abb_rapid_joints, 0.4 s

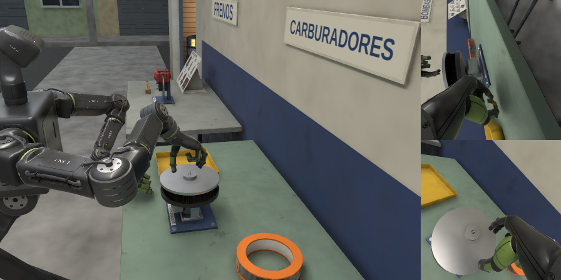R joints 90 38 -79 109 -117 80 -123, 512 -91 221, 0 0 -100, 97 25 0, 72, tips 15 3 124, 24 90 125, 6 90 125, -10 40 66, -21 39 60. L joints 75 40 -126 135 -13 -78 43, 391 113 26, 69 33 -64, -42 91 1, 12, tips 15 -28 124, 15 -66 125, 7 -44 67, -10 -41 60, -22 -40 54. Torso joints 378. Base. Camera 357 -1095 747, 21 90 -39, 98 -22 1
T_ROB_R: MoveAbsJ [90.5,37.9,-78.9,109.0,-116.9,79.8,-123.2], vmax, fine, tool0;
T_ROB_R: g_MoveTo 71.8;
T_ROB_R: Set_thumb [15.1,3.2,124.5];
T_ROB_R: Set_index [23.6,89.8,125.2];
T_ROB_R: Set_middle [6.0,90.3,125.4];
T_ROB_R: Set_ring [-10.1,40.4,66.1];
T_ROB_R: Set_little [-21.5,39.1,59.8];
T_ROB_L: MoveAbsJ [75.4,39.7,-125.6,134.9,-13.5,-77.7,43.4], vmax, fine, tool0;
T_ROB_L: g_MoveTo 11.9;
T_ROB_L: Set_thumb [15.0,-28.0,124.4];
T_ROB_L: Set_index [15.2,-65.7,124.9];
T_ROB_L: Set_middle [6.6,-44.0,67.2];
T_ROB_L: Set_ring [-10.1,-41.4,60.0];
T_ROB_L: Set_little [-21.8,-40.0,54.3];
Set_torso [377.6];
Set_base [0.0,0.0,0.0];

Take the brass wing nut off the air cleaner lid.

T_ROB_R: g_MoveTo 71.7;
T_ROB_R: Set_thumb [15.2,3.0,124.5];
T_ROB_R: Set_index [23.6,90.0,125.2];
T_ROB_R: Set_middle [6.0,90.4,125.4];
T_ROB_R: Set_ring [-10.1,40.6,65.8];
T_ROB_R: Set_little [-21.2,39.1,59.8];
T_ROB_L: MoveAbsJ [74.5,39.4,-125.7,133.9,-14.3,-77.4,43.8], vmax, fine, tool0;
T_ROB_L: g_MoveTo 0.0;
T_ROB_L: Set_thumb [15.4,-32.7,123.5];
T_ROB_L: Set_index [15.5,-62.1,124.1];
T_ROB_L: Set_middle [6.5,-44.2,66.7];
T_ROB_L: Set_ring [-10.2,-41.0,60.2];
T_ROB_L: Set_little [-21.5,-40.0,54.3];
Set_base [-0.1,0.0,0.0];
